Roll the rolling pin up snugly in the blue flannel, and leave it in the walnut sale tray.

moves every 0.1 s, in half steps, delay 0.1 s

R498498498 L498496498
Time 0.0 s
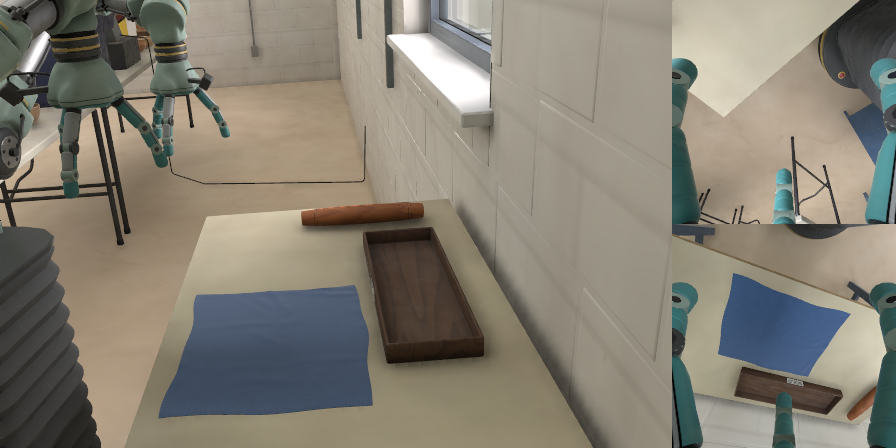C522 R417568474500600500514500599142t500418647i571541647m429541647e400530409 L423585573500600500486500401142t500582647i571459647m429459647e361517607

B504501503
B514503510
B527505520
B537508528
L510504500 B543509531
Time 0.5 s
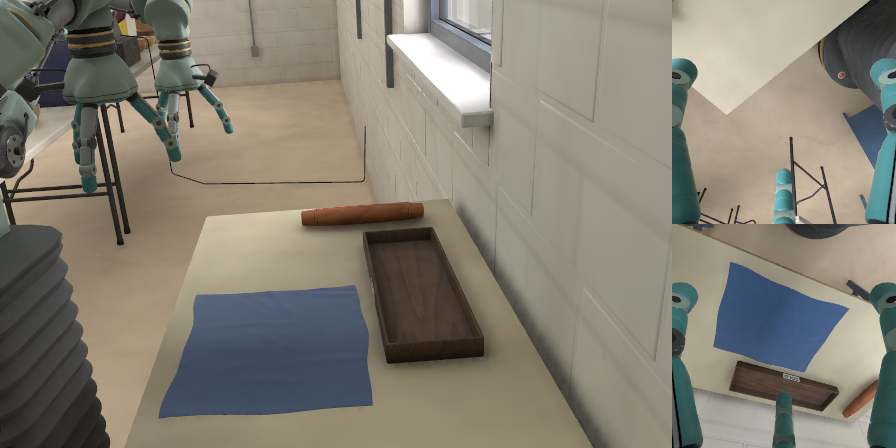C522 R424568479500600500510500600142t500418647i571541647m429541647e408530412 L425584577500600500490500400142t500582647i571459647m429459647e364517608

B543509531
B537508527
B526506520
B512503510
hold
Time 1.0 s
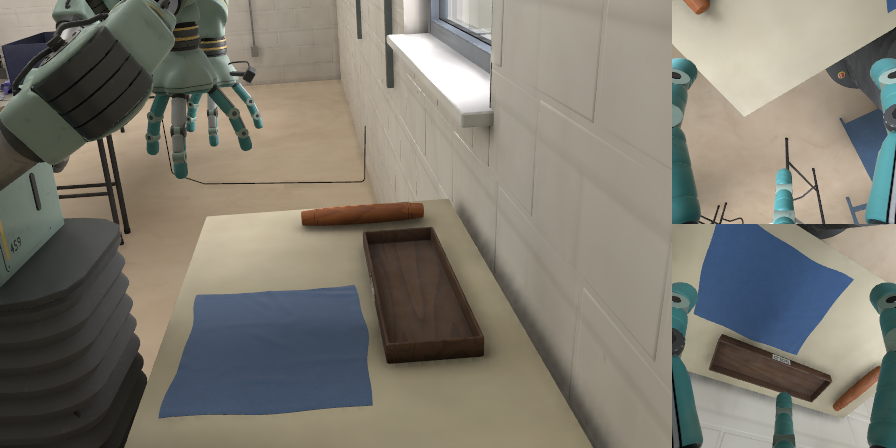C522 R446569491499600500500500600142t500418647i571541647m429541647e435530423 L438585589499600500500500400142t500582647i571459647m429459647e370517614

hold
R497498494
hold
hold
hold
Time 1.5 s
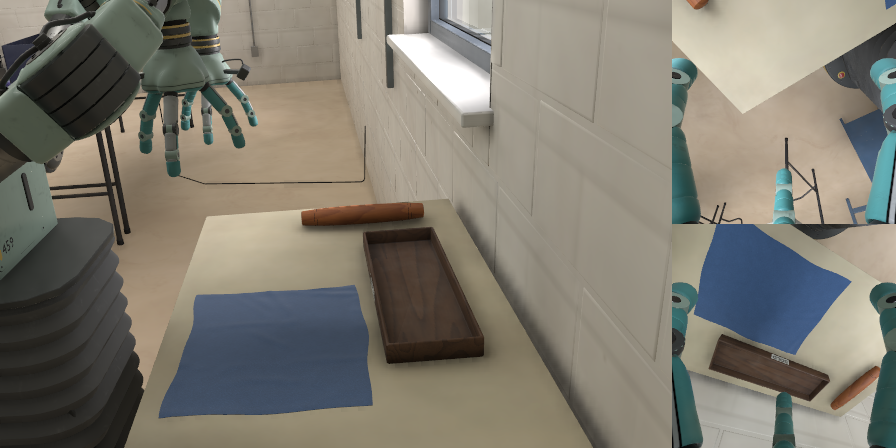C522 R444568490500600500500500600142t500418647i571541647m429541647e436530424 L436585589500600500500500400142t500582647i571459647m429459647e371517614

hold
hold
hold
hold
hold
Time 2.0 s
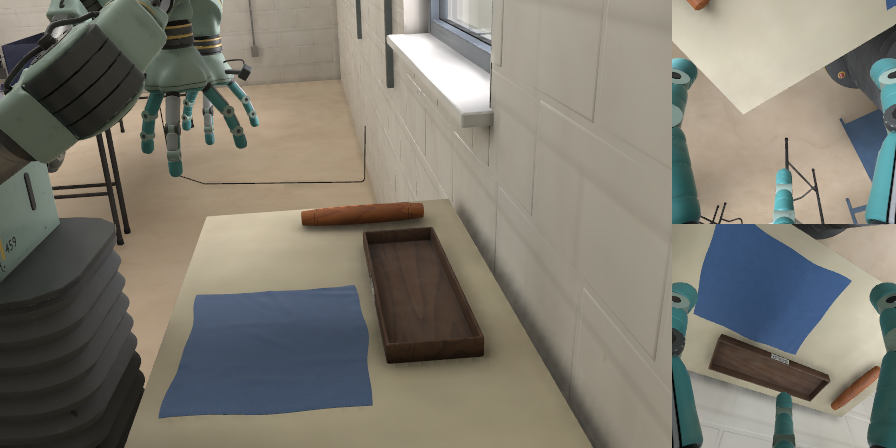C522 R444568490500600500500500600142t500418647i571541647m429541647e436530424 L436584589500600500500500400142t500582647i571459647m429459647e371517614

hold
R511512484500496500500t500502500i498499500m502499500 L499480529495492487500t500497500i498501500m502501500
R524526467500492502500t500511500i491495500m509495500 L498462557489484476500t500489500i490505500m510506500
R534538455500488502500t500512500i490494500m510494500 L497448582484478466500t500488500i490506500m510506500
R538542452500486502500t500510499i491495499m509495499 L499448592483476463500t500490500i491506500m509505500
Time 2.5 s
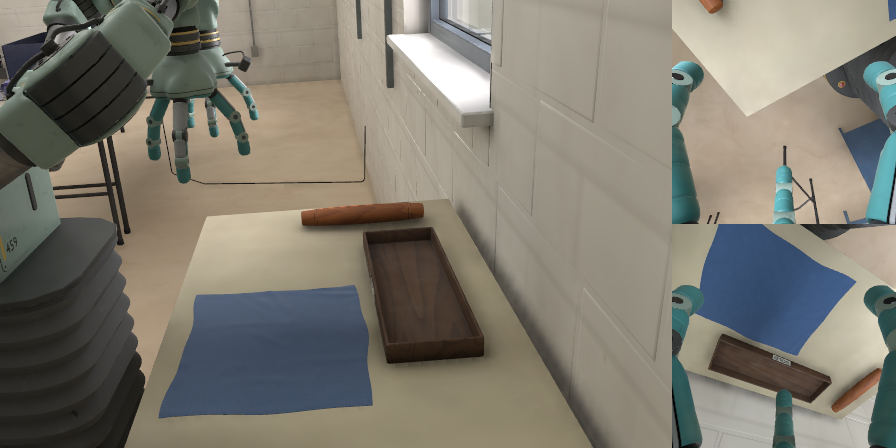C522 R447571488499600500498500600133t500425647i565537647m435537647e437531422 L437581594508600496505496400133t500574647i564463647m436463647e367519616

R539544450500486502500t500507499i491495499m509495499 L500458598481476463500t500493500i491506500m509505500
R541546450500486502500t500505500i490494500m510494500 L505468601479476465500t500495500i490505500m510505500
R543546449500486502500t500505500i489494500m511494500 L507482602477478466500t500495500i491505500m509505500
R543544449502486502500t500506500i489494500m511494500 L513496603475480466500t500494500i496502500m503502500
R542544452502486502500t500508500i490494500m510494500 L523516602472482469500t500493500i497502500m503502500
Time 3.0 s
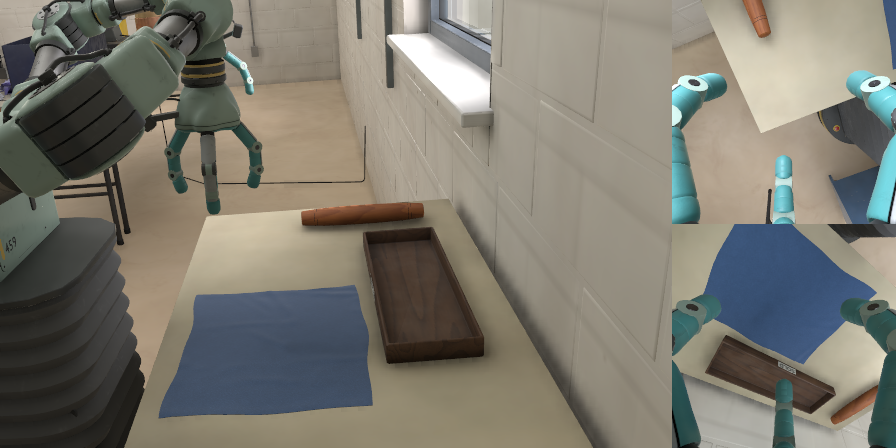C522 R456581478497600500487500599102t500437646i549529647m451529647e438538413 L439574615535593485518477404104t500563647i551471647m449470647e351534627

R539542450500486502500t500508500i490494500m510494500 L538536597470482471500t500501500i496503500m505503500
R540544452500486502500t500509500i490494500m510494500 L558556583469486475500t500491500i481511498m519511498
R540542452500486502500t500509500i491495500m509495500 L575570563472492481500t500497500i499500500m501500500
R535536459500488502500t500509500i496497500m504497500 L574566537479498488500t500489499i493504499m507504499
R528528464500492502500t500512500i497498500m503498500 L566556514487500494500t500501499i509495500m491495500
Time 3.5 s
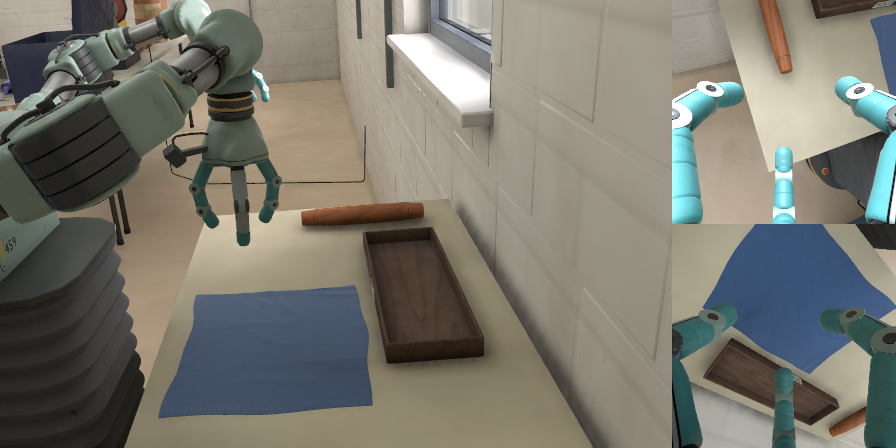C522 R465590468496600501478498597071t500450646i535520647m465520647e438544406 L450583633553579470520454414084t500555647i541476647m459476647e352555634

R521524472500494500500t500502500i496498499m504498499 L555544502491502498500e576592512
R517520472500494500500t500501500i499499500m501499500 L549540499494502499500e587628508
R519522472500492500500t500502500i498499500m502499500 L552544494496504501500
R523524471500492502500t500515498i485492496m515492496 L563548486496504503500
R527530469500490502500t500505500i500501500m500501500 L573550474499506506500
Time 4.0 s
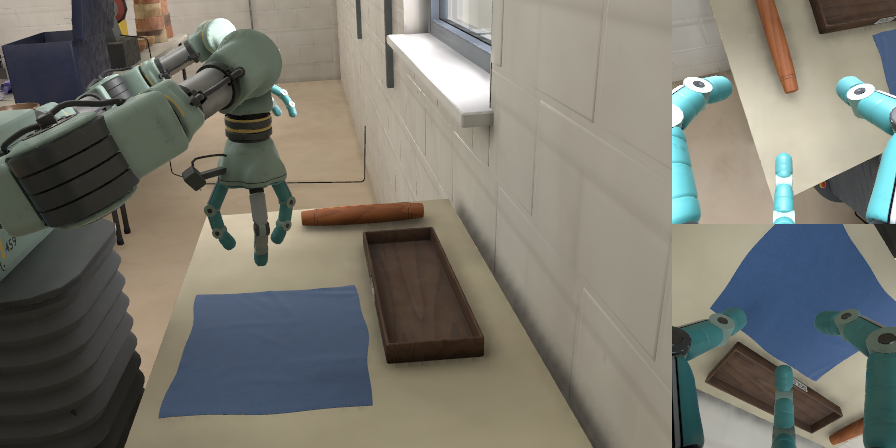C522 R470595463495600500472498596060t500458646i532518646m468518646e438547402 L463594634553577464518448416095t500555646i548472646m452472646e368575637

R531534462500490502500i504502501m496502501 L586554462502510510500
R536538455500488502500 L597558451506514513500
R538542450500488502500 L603564442513516516500
R540544452502486502500 L604564438520518519500
R540544452502486502500 L598564437526518522500
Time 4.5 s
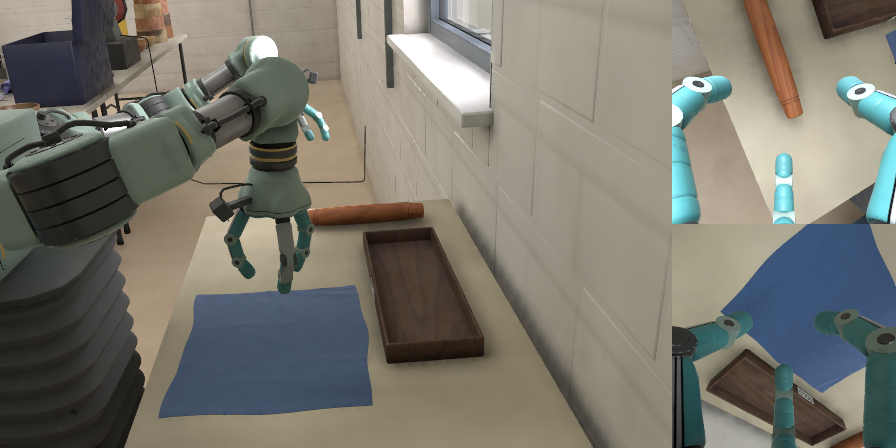C522 R477603455492600500465497594059t500462646i532518647m468518647e438551399 L482607626543582462515452414095t500556646i548472646m452472646e392588630

R540542452500486500500 L589560441531518523500
R539542450500486500500 L576556447535516524500
R540544452500486502500 L565550455539516523500
R540544452500486502500 L552542464541514523500
R540544452500486502500 L544536472542514521500
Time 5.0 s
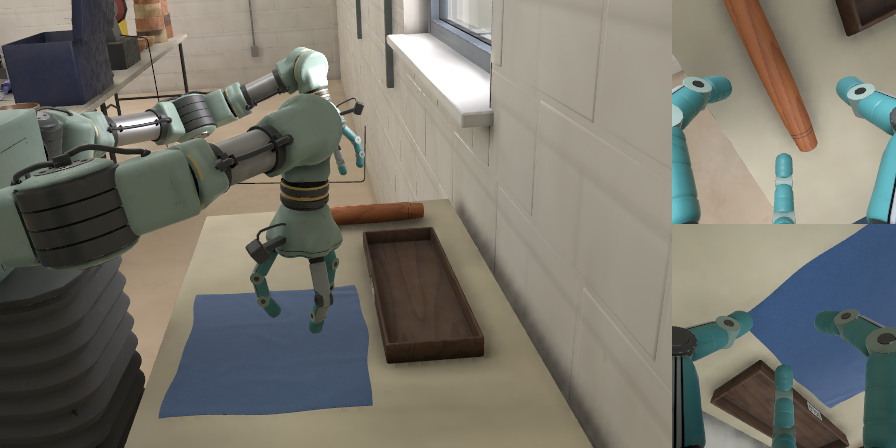C522 R486613445491600500456496590059t500462646i533519647m468519647e438556397 L499620615524594478510475404095t500556646i548472646m452472646e416585617

R540544452500486502500 L537530479542512521500e571464432
R538540452500486502500 L530526484542512519500e567464435
R528530464 L519514490531508515500
hold
L500498498
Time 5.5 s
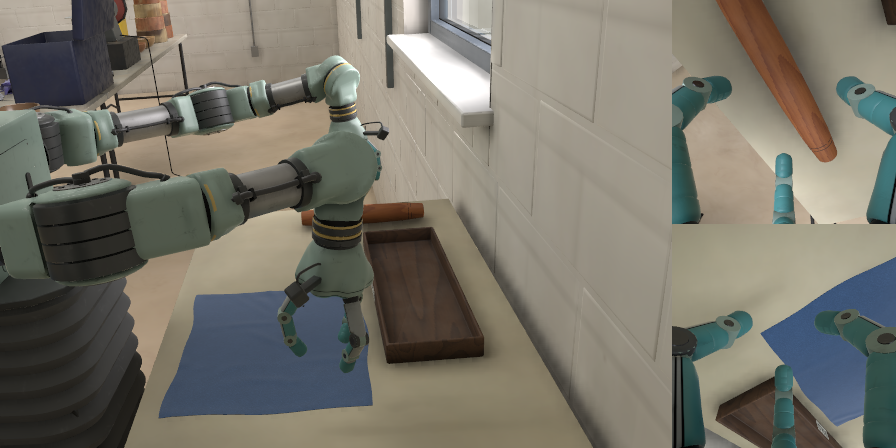C522 R494621436489599500448494585059t500462646i533519647m468519647e440561398 L505626612510599502503502400095t500556646i548472646m452472646e429579605

hold
hold
hold
hold
hold
R495496497 L495496495
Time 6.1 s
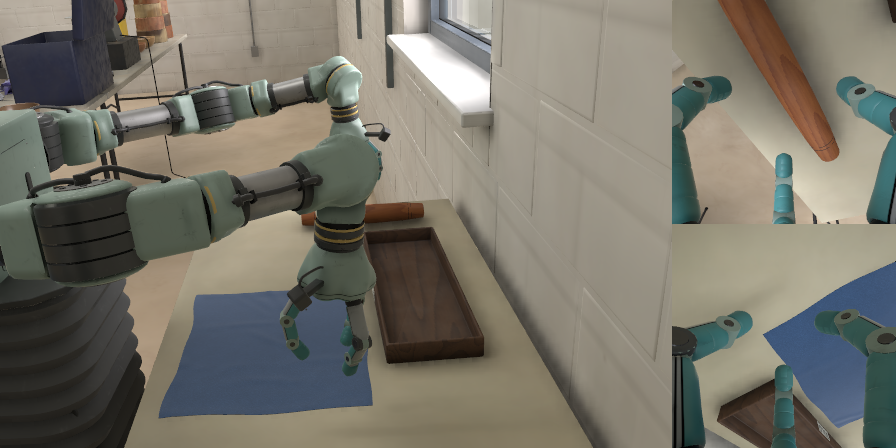C522 R495622436489599500448495585059t500462646i533519647m468519647e440561399 L506627613509599504503504400095t500556646i548472646m452472646e430578604

L493494495
hold
hold
hold
L498502498
L500530500502500498500
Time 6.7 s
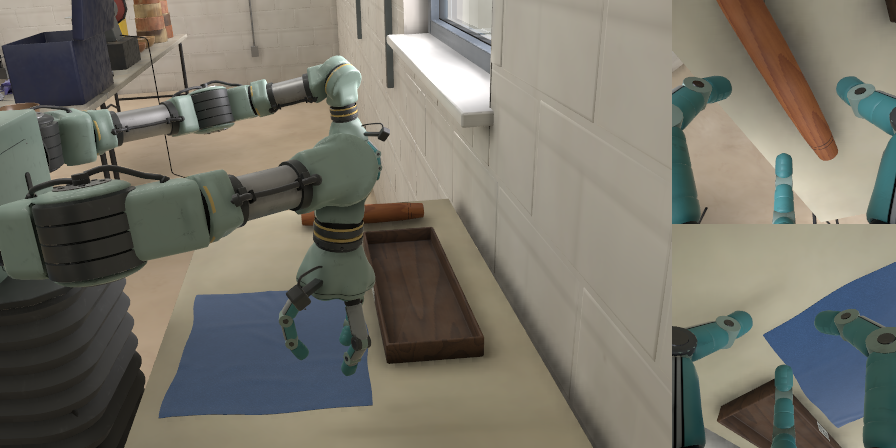C522 R494621436489599500448495585059t500462646i533519647m468519647e440561398 L505626612509599504503504400095t500556646i548472646m452472646e430578604

L505560503e504528489
L505574505501500496500
L505572505
L505564503502500498500
L502556502
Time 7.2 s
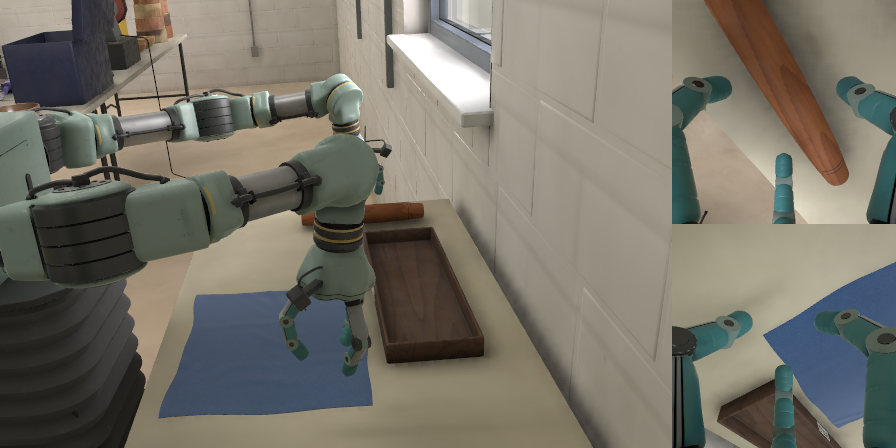C522 R494621436489599500448495585059t500462646i533519647m468519647e440561398 L507637613511599505503504400095t500556646i548472646m452472646e429583604

L502536500
hold
hold
L495498497
hold
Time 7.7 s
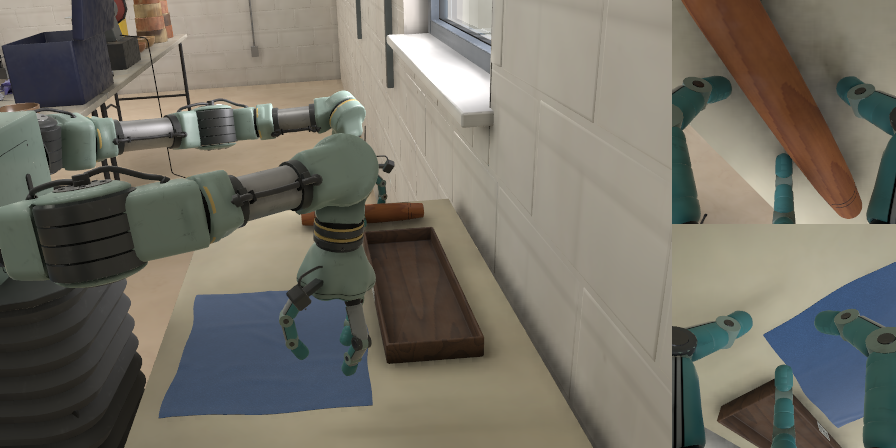C522 R494621436489599500448495585059t500462646i533519647m468519647e440561398 L508645614511599505503505400095t500556646i548472646m452472646e430587602

hold
Lt500478500i485508500m515509500
Lt500481502i488507502m512507502
Lt500482502i488507502m512507502
Lt500483500i489506501m511506501
Lt500481498i488507500m513507500
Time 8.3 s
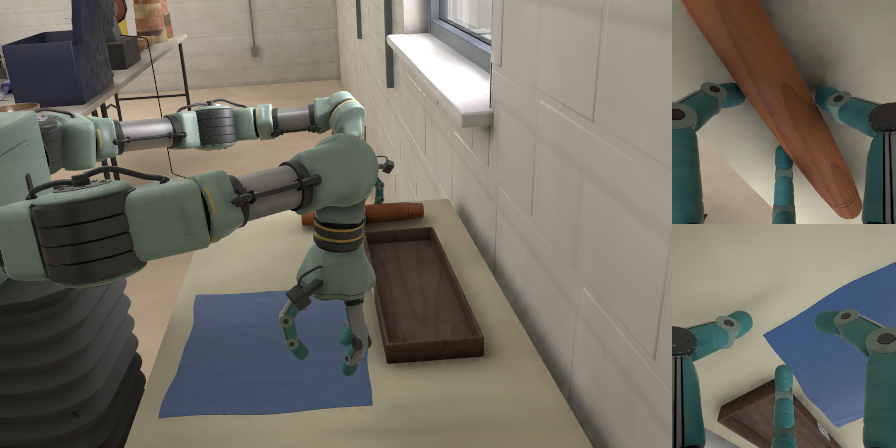C522 R494621436489599500448495585059t500462646i533519647m468519647e440561398 L508645614511599505503505400066t500537648i537478648m463479648e430587603

Lt500478496i488509499m513509499
Lt500476493i492509499m510510498
Lt500473490i494510499m506511498
Lt500471487i496510499m504511498
Lt500471487m503512499
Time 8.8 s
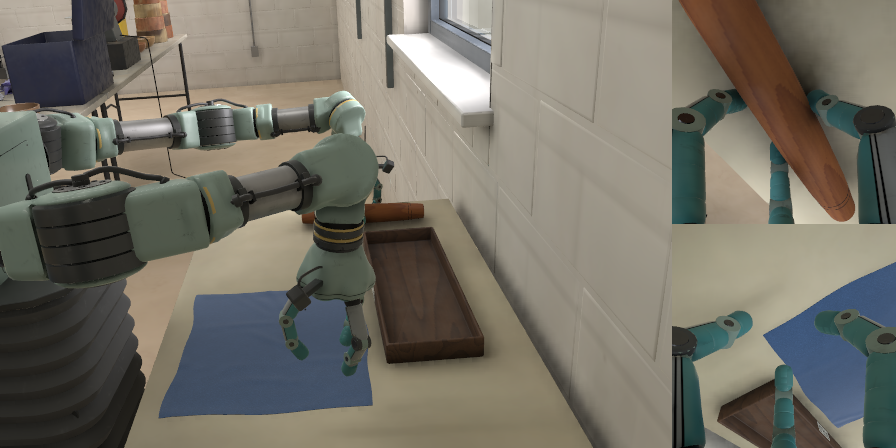C522 R494621436489599500448495585059t500462646i533519647m468519647e440561398 L508645614511599505503505400056t500530649i532475650m470476649e430587603

hold
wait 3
L496496499
hold
hold
Rt500505500i495498500m505498500 L492452487500494500500
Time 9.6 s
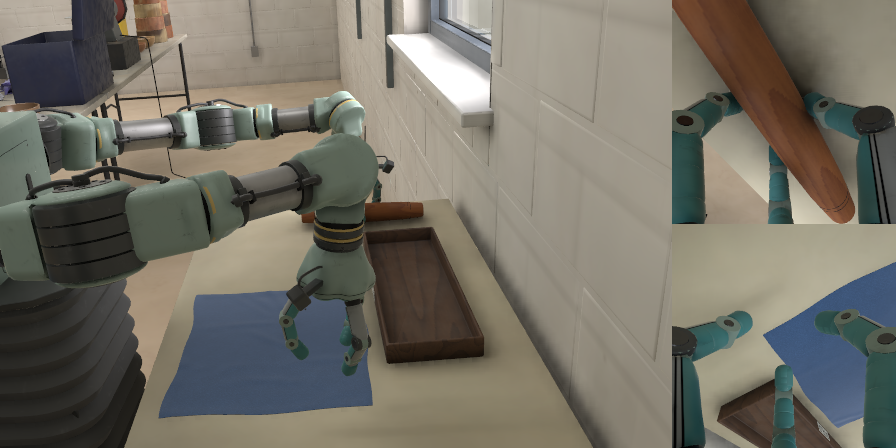C522 R494621436489599500448495585059t500462646i533519647m468519647e440561398 L508645614511599505503505400057t500527648i531472649m468474650e430587603

L489412472500488500500
Rt500505500i495498500m504497500 L483398442500478498500
Rt500502500i499499500m501499500 L476416413500468500500
Rt500507498i492495497m509495497 L469452388500460500500
Rt500502500i498499500m502499500 L468476372500454500500
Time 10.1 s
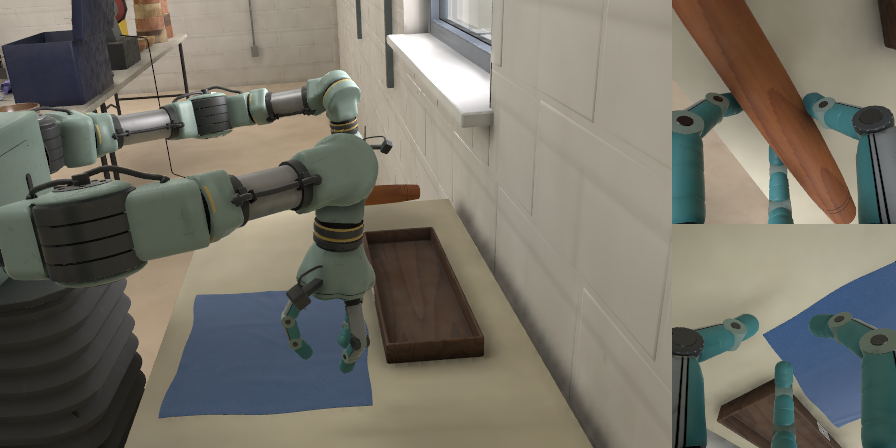C522 R494621436489599500448495585048t500468646i528516647m472516647e440561398 L505631605511599507516505401057t500526648i531471649m468474650e428581606

Rt500505499i493495498m507496498 L466492364500452500500e513498483
Rt500498501i502501501m498501501 L466498360500450500500e525496471
Rt500499501 L466498360498450500500e530492464
L464500360498450500500e536498455
L464500362498450500500e539498448
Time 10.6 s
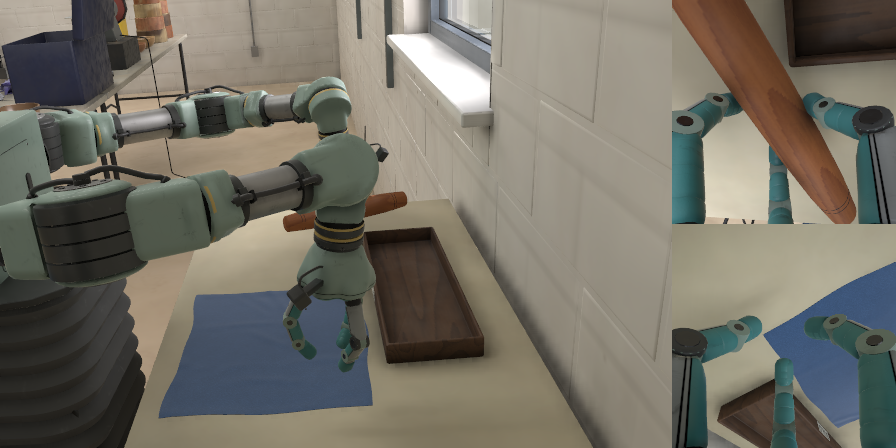C522 R494621436489599500448495585042t500470646i525514646m475514646e440561398 L499630577508599510549505413057t500526648i531471649m468474650e430580603

L464500360500450500500e545496437
L466498362500450500500e546494430
L466500362500450500500e547492424
L464500362498450500500
L464500362498452500500
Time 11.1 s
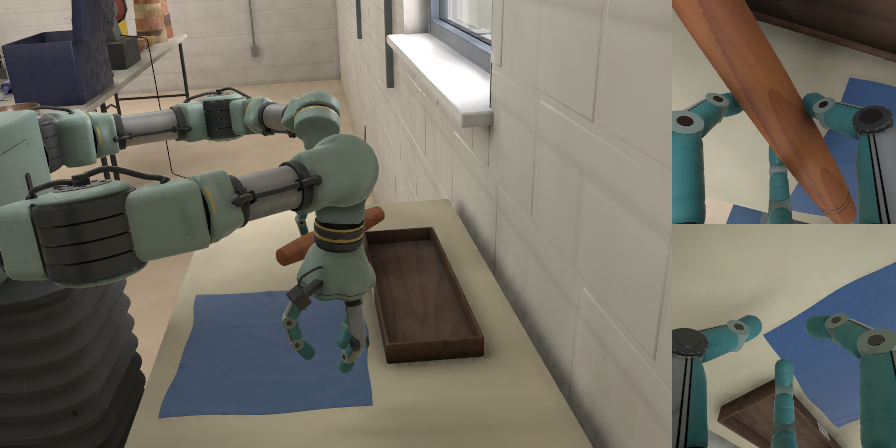C522 R494621436489599500448495585043t500470647i526515646m475515646e440561398 L492631549504599512576505435057t500526648i531471649m468474650e438579592

L466498362500452500500e540498409
L466498362500450500500e540498399
L464500362500450500500e536492398
L464502364498450500500
L464504364498452500500
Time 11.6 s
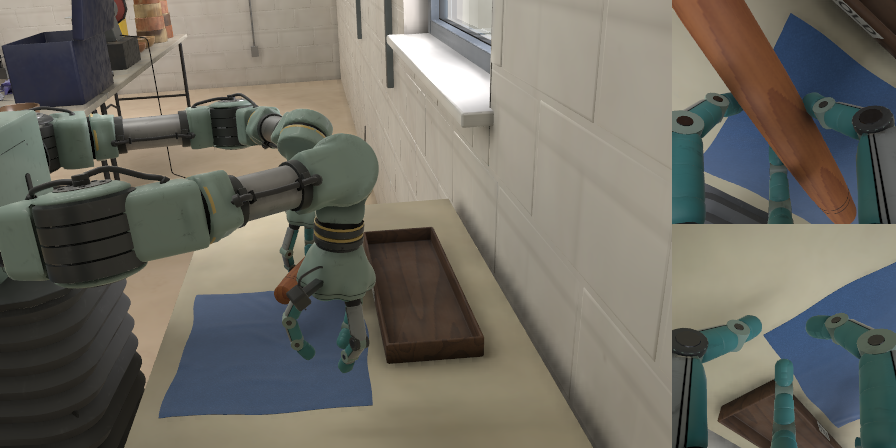C522 R494621435489599500448495585043t500470647i526515646m475515646e440561398 L485632520500599513594505465057t500526648i531471649m468474650e446579574

L467506368498452500500e523508384
L467528376500454500500
L472550391500458500500
R496498501500498500500 L477566421500468500500
L485562450500478500500
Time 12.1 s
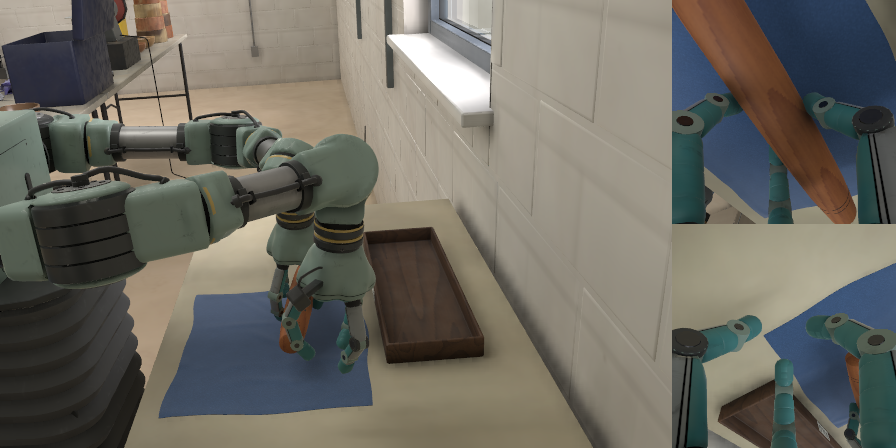C522 R494621435489599500448495585043t500470647i526515646m475515646e440561398 L479638494495599512600505497057t500526648i531471649m468474650e450582552

L492540477
hold
hold
L496498501
hold
hold
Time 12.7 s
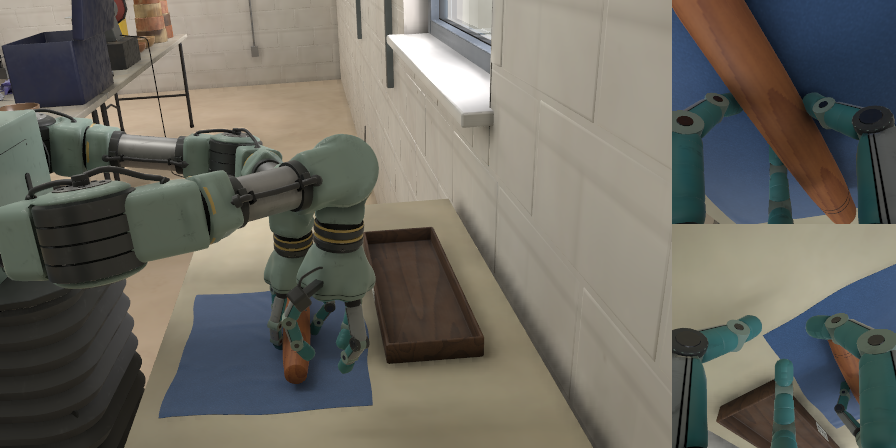C522 R494621435489599500447495585043t500470647i526515646m475515646e440561398 L478645490495599512600505504057t500526648i531471649m468474650e450589546

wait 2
R497498505 L499498506
R497496507
hold
R497496505 L499498504
hold
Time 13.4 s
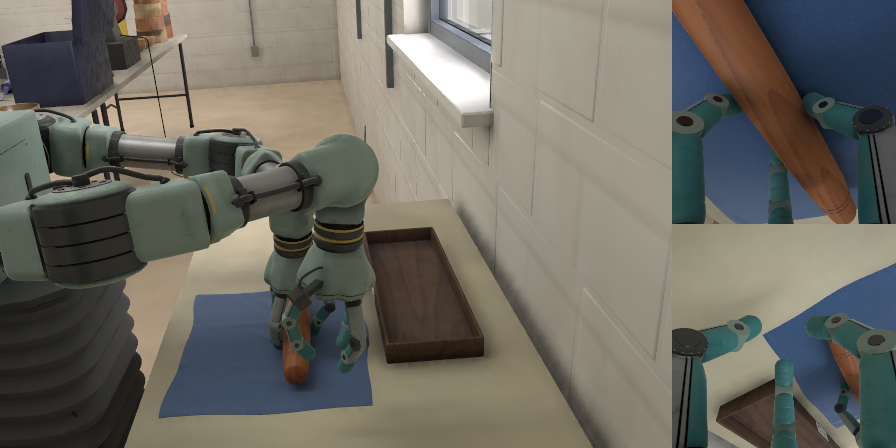C522 R494621436489599500447495585043t500470647i526515646m475515646e440561399 L478645490495599512600505504057t500526648i531471649m468474650e450589546

hold
Lt500517499i516491500m485491500
Li519489500m481489500
Lt500518500i519489499m481489499
Lt500520499i518493497m483492497
Lt500511499i510501497m491500497
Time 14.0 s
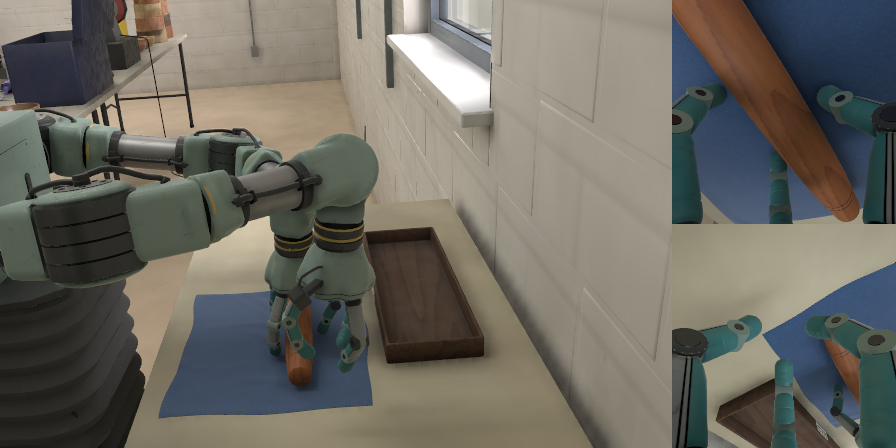C522 R494621436489599500447495585043t500470647i526515646m475515646e440561399 L478645490495599512600505504092t500542647i547462650m452465650e450589547

Lt500503500i505505498m496503498
Lt500497500i500506499m500504499
Lt500497500m500503499
Lt500498500i500502500
hold
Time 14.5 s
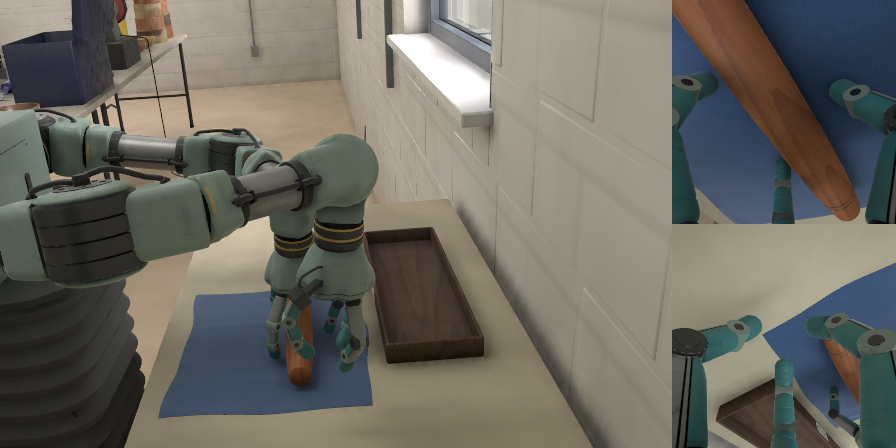C522 R494621436489599500447495585043t500470647i526515646m475515646e440561399 L478645490495599511600505504104t500549646i556466647m444467647e450589547

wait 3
R498504513 L497456505500494500500t500501500i494504500m507504500
R500510524 L498418511500488500500t500497500i491506500m510506500
R504516534 L504412522498476498500i491506500m510506500
R505518536 L509436535498466498500i491506500m510506500
R505520538 L517468548498458500500i491506500m510506500
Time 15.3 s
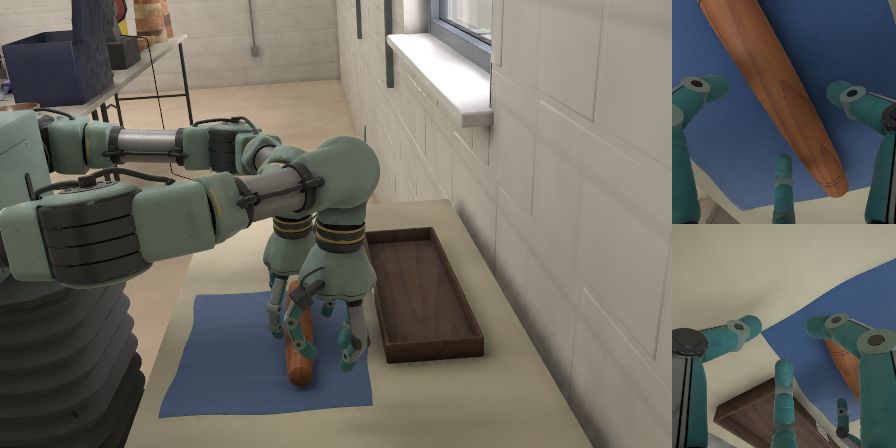C522 R495623438489599500447494585043t500470647i526515646m475515646e441562400 L478636491494599511599505510089t500547647i548472647m452472647e450583548

R505520536 L522484555500456500500t500491500i490506500m510506500
R505518536500502498500 L525492558500454500500t500489500i490506500m510506500
R505518536 L525496560500454500500t500488500i489506500m510506500e497496537
R505518536 L525496560500452500500t500495500i489506500m510506500e496494535
R505518536 L525496560500454500500t500495500i495503500m505503500e494496536
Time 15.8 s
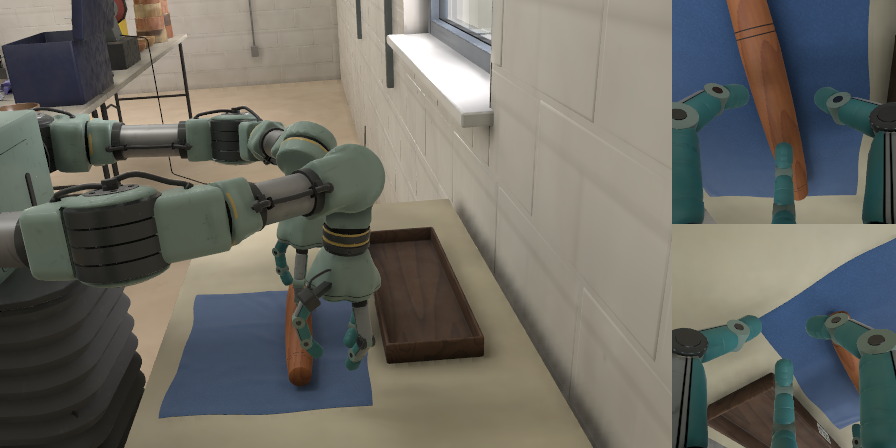C522 R496627446490599500448495585043t500470647i526515646m475515646e444565406 L483632502491599508592505540059t500536647i534480647m467481647e450581556

R504518534 L527496560498454498500t500499500m501501500e494500536
R504522534 L527496560498454498500t500493498i493504497m507504497e494504534
R503526528 L525496560498452498500t500498500i497502500m502501500e494510532
R502530522 L525498558500452500500t500495499i493504498m506504498
R500534512 L525504556500454500500t500501501i501499501m498499501
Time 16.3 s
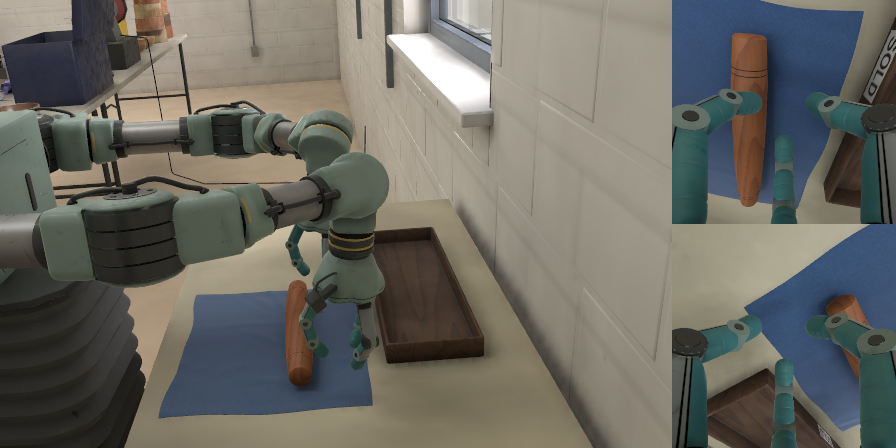C522 R498632452490599499448495585043t500470647i526515646m475515646e446568412 L489632514490599504573505568041t500529646i525486646m476486645e449581564

R497538507 L522514555500454500500
R496538503 L522542551500454500500
R496536503 L519566547500456500500t500501500
R496526501 L512558534500468498500
L506534519
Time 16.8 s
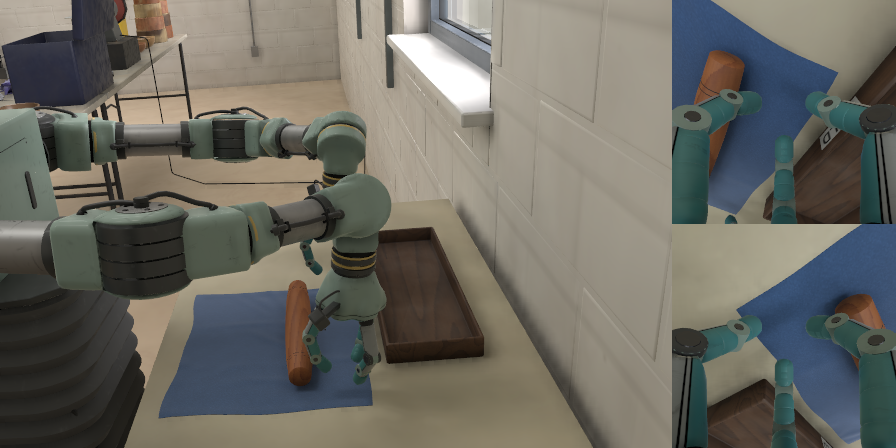C522 R498640454490599500448495585043t500470647i526515646m475515646e447573413 L494637525489599500547505588043t500529647i526485647m474485646e447586570

L501510506500494498500
hold
hold
hold
hold
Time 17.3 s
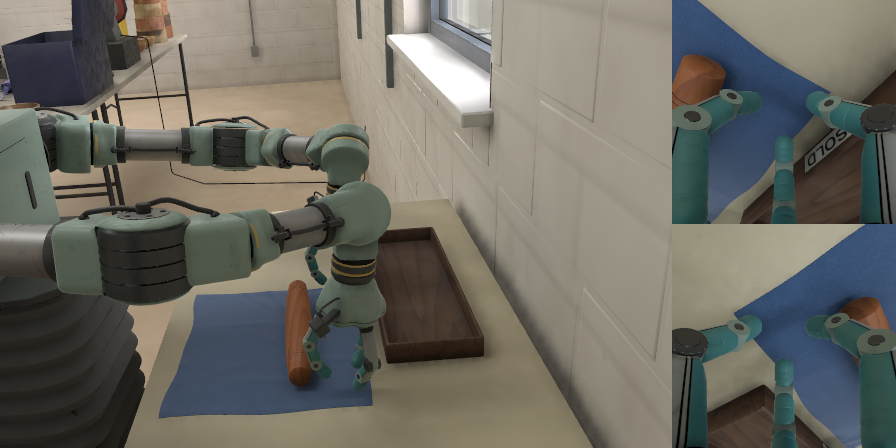C522 R498642454490599500448495585043t500470647i526515646m475515646e447574413 L495642527490599499540505591044t500530647i526485647m474485646e446590571

hold
L496496499
hold
hold
R498498498
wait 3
R502510500 L504512499
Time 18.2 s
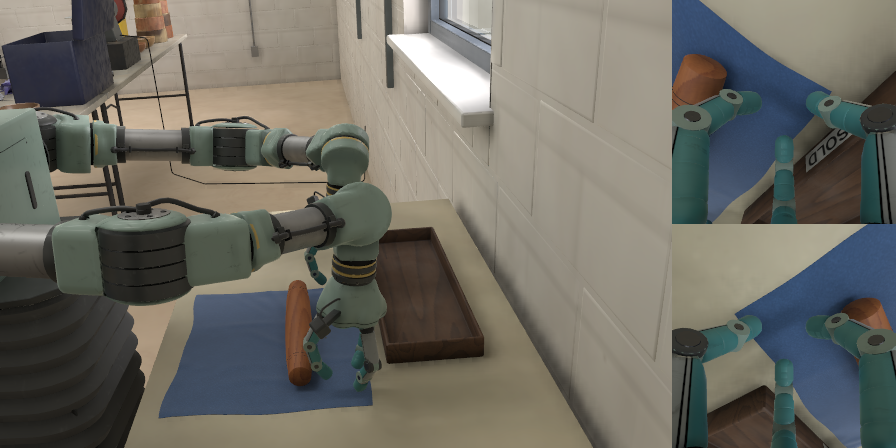C522 R498642454490599500448495585043t500470647i526515646m475515646e447574413 L495642527489599499540505591044t500530647i526485647m474485646e446589571

R504524501 L508526499
R504530501 L507532497
R502526502 L506526497
R500514500 L502514498
hold
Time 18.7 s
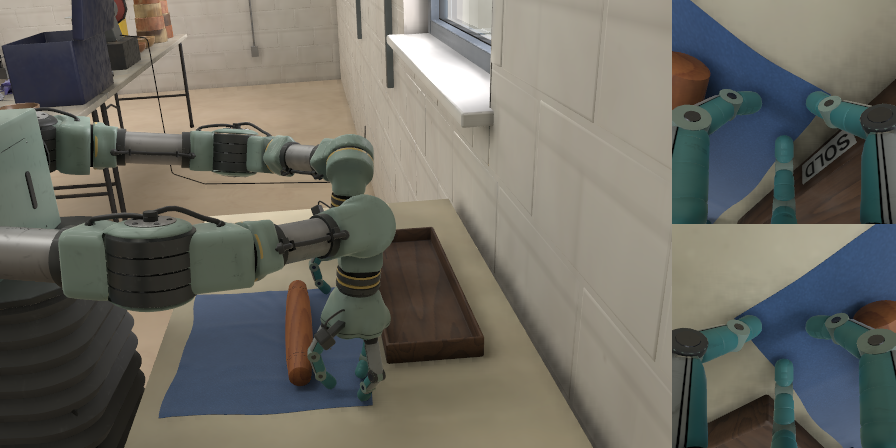C522 R500647454490599500448495585043t500470647i526515646m475515646e447577415 L497647526489599499540505591044t500530647i526485647m474485646e446592569

L496500501
hold
hold
R498502502t500504500i497498500m503498500 L500502498t500496500i496502500m503502500
R499504504t500505500 L501504496i496503500m504502500
R501504506t500505500i496498500m504498500 L501504494t500496500i496503500
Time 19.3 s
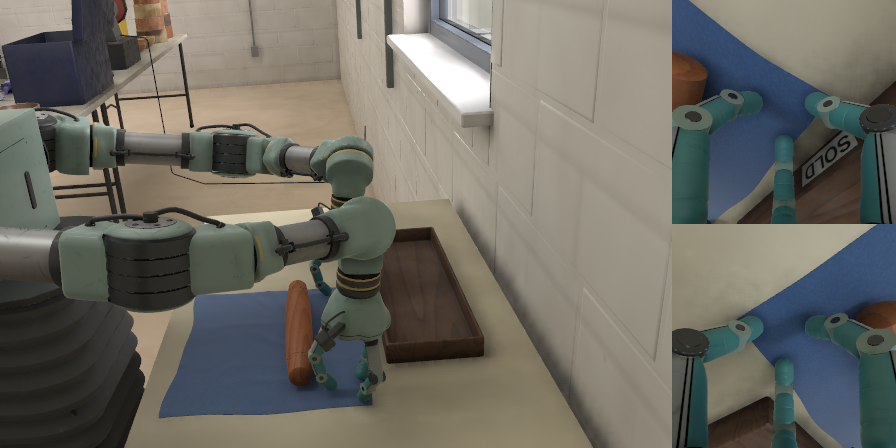C522 R500647454490600499448495585040t500473646i524514646m476514646e447578415 L497647526490599499540505591040t500527646i524486647m475486646e446592569

R501504506t500504500i496498500m504498500 L501504494t500496500i496503500m504502500
R501502508t500504500m503498500 L501504494t500496501i495502500
R500502508t500504500i496498500m503497500 L503502493t500496501i495502500m503502501
R500502508t500504501m503498501 L503502493t500496501i495503500m503502501
R501502508t500503501i496498501m503498501 L502504491t500496500i495503500m504502500
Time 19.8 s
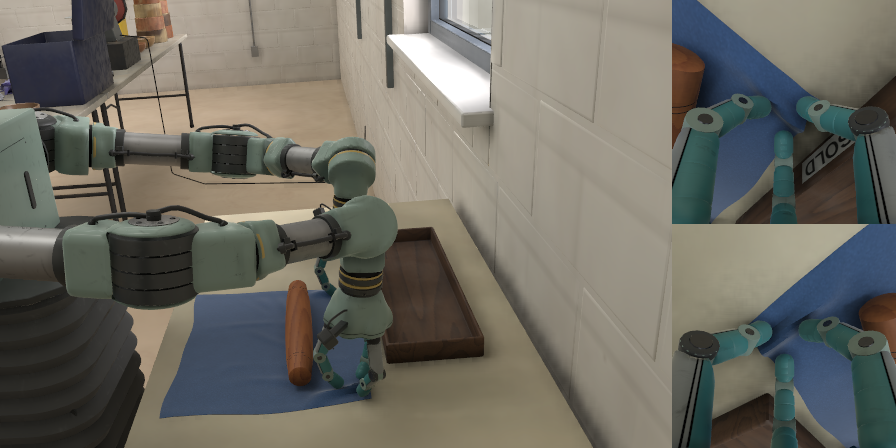C522 R501647456490600499448495585027t500480646i519511646m481511646e448578417 L498647525490599499540505591026t500520646i518490647m480488646e447592567

R501502508t500504500i496498500m503498500 L500504492t500495500i495503500m504503500
R501502508t500504500i496497500m504497500 L500504492t500496500i495503500m504503500
R500502508t500504501i495497500 L501502494t500496501i495503500
R500502508t500503501i496497500m503498501 L501502494t500496501i495503500m503502501
R500502508t500504501i495497500m503498501 L501502494t500496501i495503500m503502501
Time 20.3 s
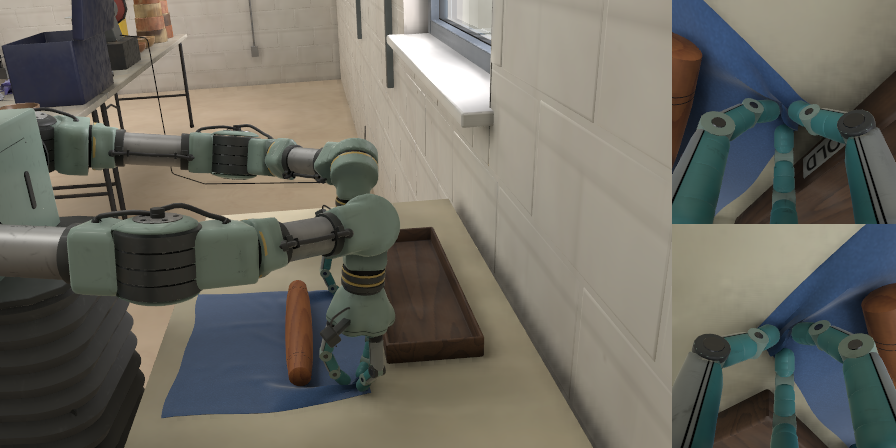C522 R501647457490600499448495585013t500488646i514508647m487508646e448578419 L499647523490599499540505591011t500512646i511494647m486492646e447592565

R501502508t500504500i495497499m503497500 L502504491t500496500i495503499m504502500
Rt500505500i495497500m504497500 Lt500495500i494503499m504503500
R499498504t500505500i495497500m504497500 L499498494t500497500i494504499m504503500
R491474504t500505500i495497500m504497500 L491472496t500501500i494505499m504503500
R482448503t500500499i494496499m505496499 L481444497i498503498m505503499
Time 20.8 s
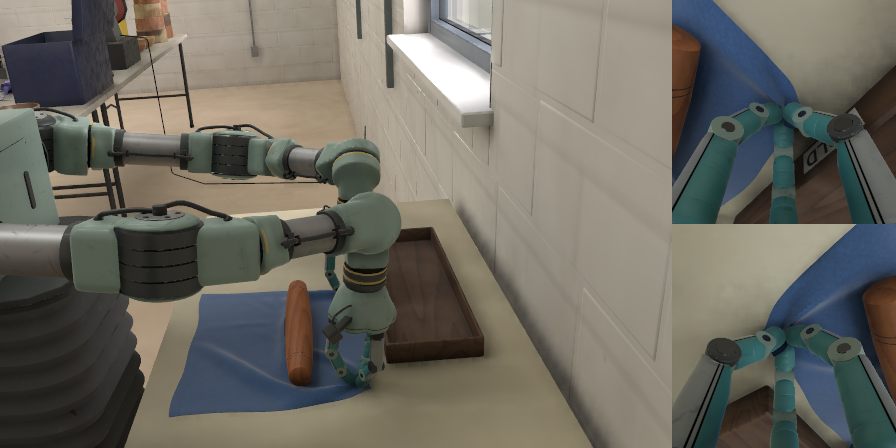C522 R502647458490599499448495585003t500492648i509505648m491506647e449578421 L500647522490599499540505591003t500509648i507494649m491494647e448591563

R469426500i493496499m506496499 L467416498m506503499
R459420498i492495498m507495498 L457412500t500498499m506503499
R463440499m507496499 L463434499m506504499
Rt500508497i489495494m510495495 L478464500i498502499
Rt500517492i479489485m520489486 Lt500489495i488507493m512508492
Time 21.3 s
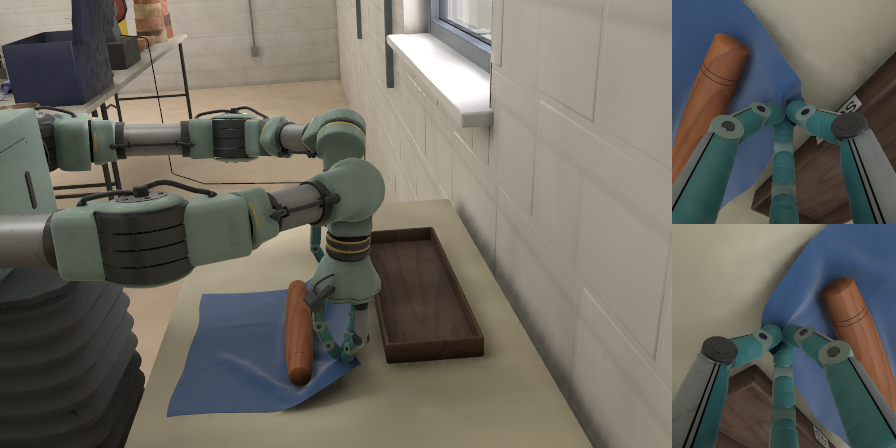C522 R496635458490600500448495585002t500489648i507503650m492504649e447570415 L494633522490600499540505591001t500511648i507496648m494496649e447584569

Rt500524486i470484475m529484476 Lt500481489i478513484m522513482
Rt500525484i468483473m530483474 Lt500475485i472516477m528517475
Rt500524485
hold
Ri473486477m525482478
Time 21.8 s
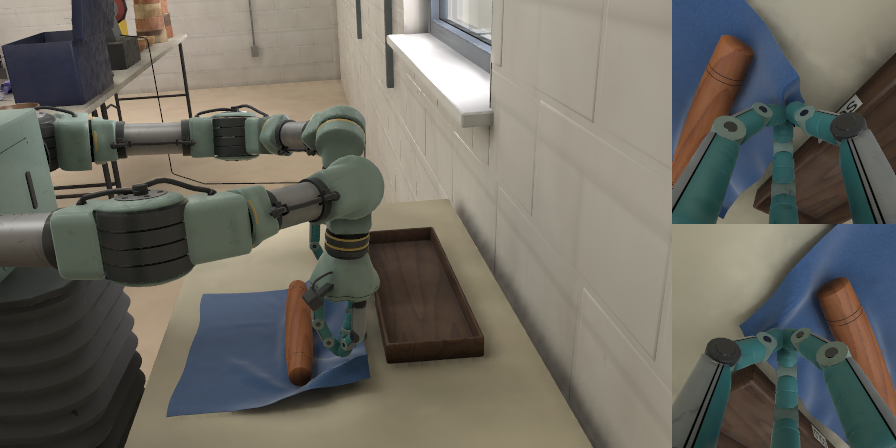C522 R496635458490599500448495585000t500494646i503500647m497505647e447569414 L494633522489599499540505591000t500510647i505497647m495496648e447584569

hold
hold
R506514497500498500500t500517489i476488480m520484482
R519540492500492500500t500500496i494499492m503495493
R522548490500490500500t500484500i514510498m483506499
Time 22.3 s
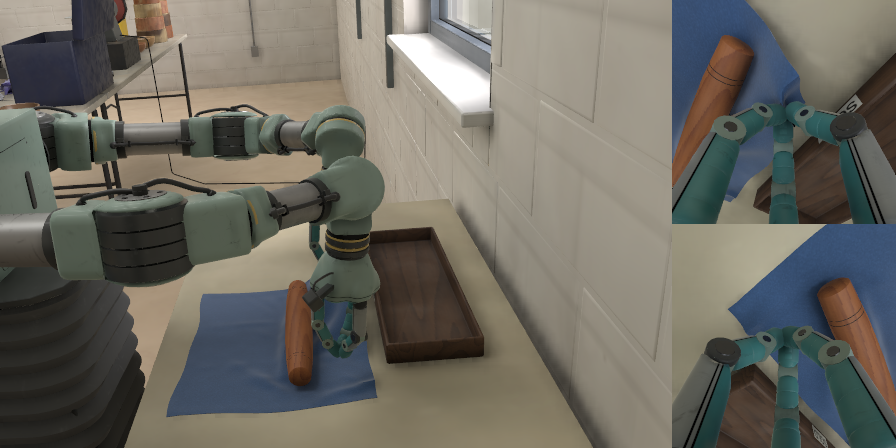C522 R497636458490599500447495585000t500493646i505501648m497506647e447570414 L494633522490599499540505591000t500510647i505497647m495496648e447584569

R517536493t500479501i520514500m478509501
Rt500481502i519513502m480508502
Rm489505501
R496498499t500497500
hold
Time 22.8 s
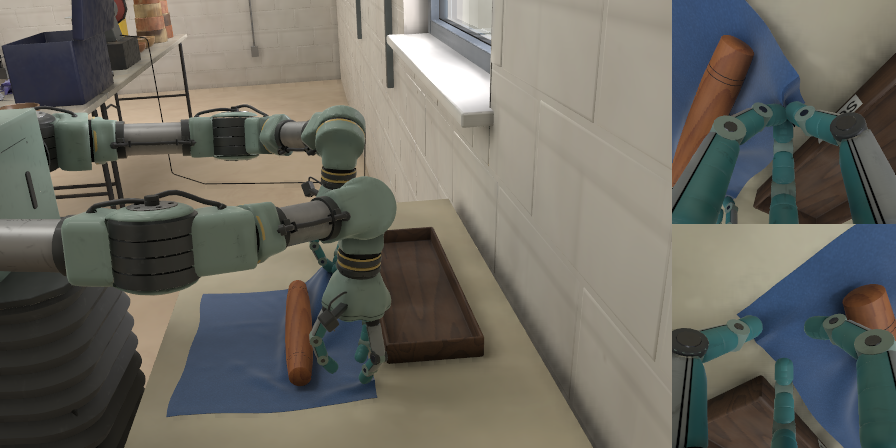C522 R500641457490599499444495583042t500470647i525514647m475514647e448574417 L494633522489599499541505591000t500510647i505497647m495496648e447584569

hold
hold
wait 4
R504512501500488500500
R511524502500476500500
R511534502500476500500
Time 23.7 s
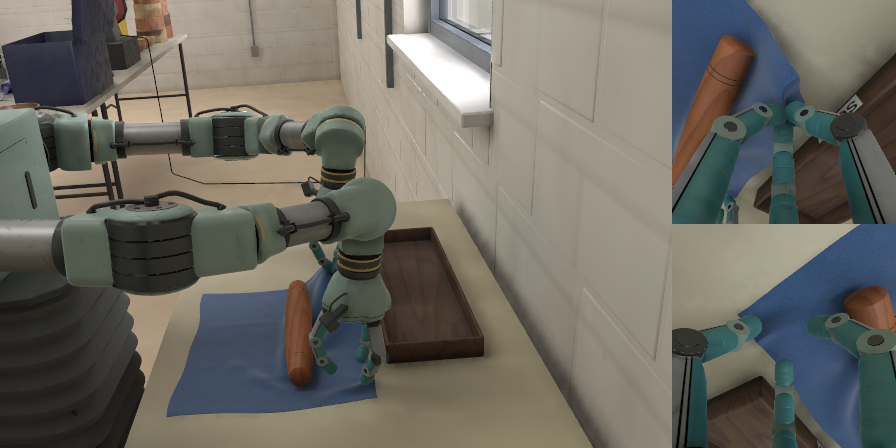C522 R501642457490599499441495581044t500470647i526515647m474515647e448574417 L494633522490599499540505591000t500510647i505497647m495496648e447584569

R507532503500482500500
R500522502
hold
R496504499
hold
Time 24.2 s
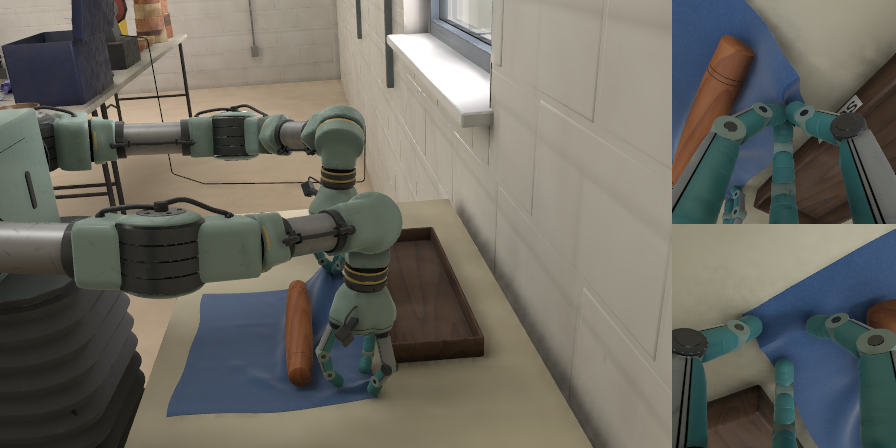C522 R502647457490599498434495575043t500470647i526515647m475515646e449577421 L494633522490599499540505591000t500510647i505497647m495496648e447584569

hold
Rt500499500m499500500
R496504501t500504500i495497500m503498500
R496504503
R497504507
R498504509t500504501i495497500m503498501
R498504509t500504501i495497500m503498501
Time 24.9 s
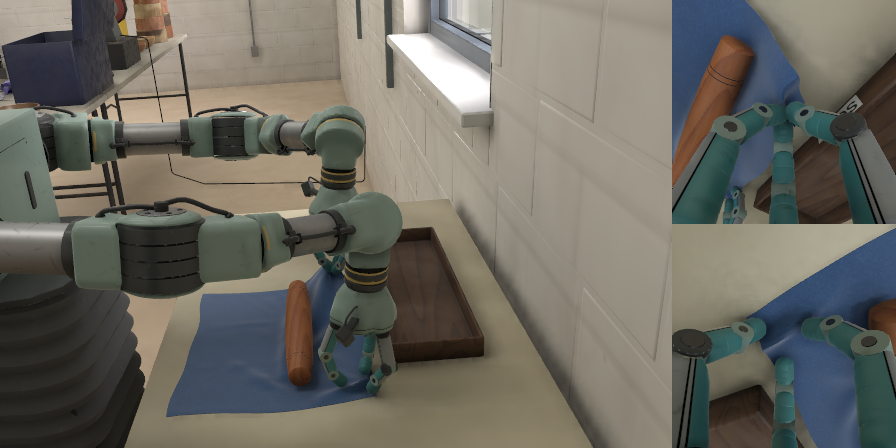C522 R503647458490599498434495575035t500475646i522513647m477514646e449577422 L494633522489599499540505591000t500510647i505497647m495496648e447584569

R498504509t500504501i495497500m503498501
R498504509t500505500i495497500m504497500
R498504509t500505500i495497500m504497500
R498504509t500505500i495497500m504497500
R498504509t500504500i495497499m503498500
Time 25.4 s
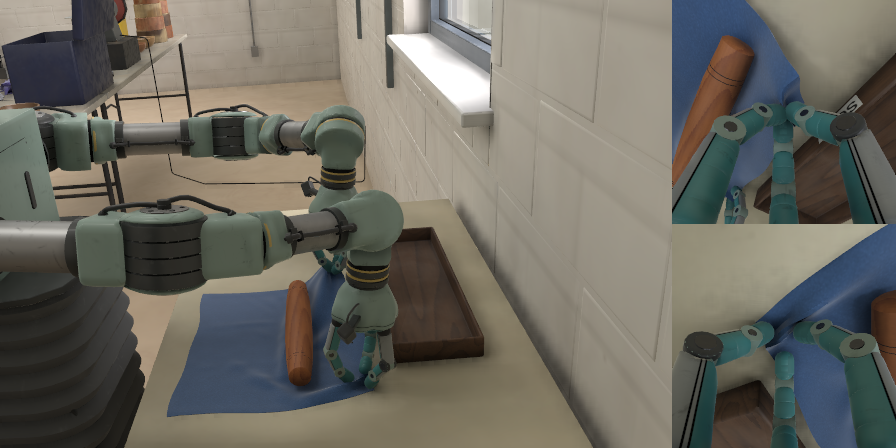C522 R503647459490599498434495575020t500482646i515509647m484510646e449577424 L494633522490599499540505591000t500510647i505497647m495496648e447584569

R498504509t500504500i495497499m503498500
R498504509t500504501i495497500m503498501
R498502509t500503501m503498501
R498502509t500504501i496497500m503498501
R498504509t500505500i495497499m504497500
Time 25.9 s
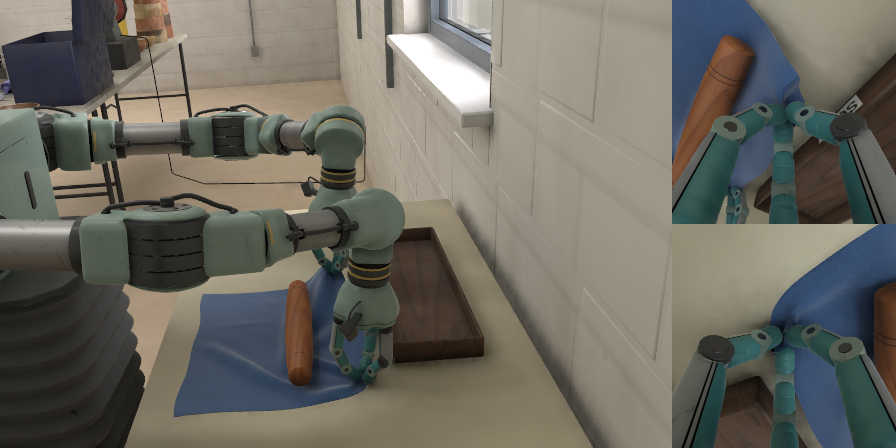C522 R504647461490599498433495575006t500490647i509505647m489507646e450578426 L494633522490599499540505591000t500510647i505497647m495496648e447584569

Rt500505500i494497499m504497500
R493494505t500500499i496497499m505497500
R485466505i498498498m506496499
R474436503m506496499
R461412499m507496498
